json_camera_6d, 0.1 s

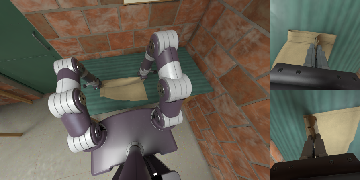R 60 -119 829, -7 18 98, 18 97 -17, 10. L -349 -37 895, -9 19 98, -18 -97 18, 7. Base. Camera 1653, 0 -46 -89
{"right": {"position": [0.060, -0.119, 0.829], "rotation": [0.981, -0.168, 0.101, 0.183, 0.969, -0.167], "gripper": 0.010}, "left": {"position": [-0.349, -0.037, 0.895], "rotation": [-0.980, 0.157, -0.119, -0.177, -0.968, 0.176], "gripper": 0.007}, "base": [0.000, 0.000, 0.000]}

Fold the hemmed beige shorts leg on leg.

{"right": {"position": [0.063, -0.099, 0.830], "rotation": [0.981, -0.169, 0.100, 0.180, 0.977, -0.115], "gripper": 0.006}, "left": {"position": [-0.349, -0.030, 0.897], "rotation": [-0.980, 0.155, -0.126, -0.171, -0.978, 0.123], "gripper": 0.008}, "base": [0.000, 0.000, 0.000]}
